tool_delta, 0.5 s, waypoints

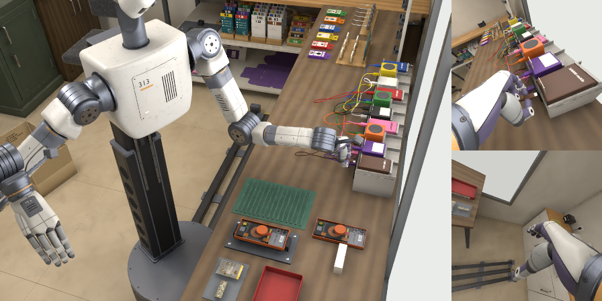R -456 865 685, 0 100 0, 67 0 -74, 96, tips 15 -12 123, 21 106 124, 4 106 125, -13 107 122, -28 104 102. L 353 1143 1198, 31 95 -7, -34 4 -94, 2, tips 18 -34 106, 19 -58 108, 6 -45 64, -10 -43 56, -22 -41 51. Base. Camera 1237, -4 66 75, 100 6 0

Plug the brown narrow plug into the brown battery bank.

R500500500t500500500 L513500504501501500498t500495498i501505498m500500499r500500500l501500500 B500500500
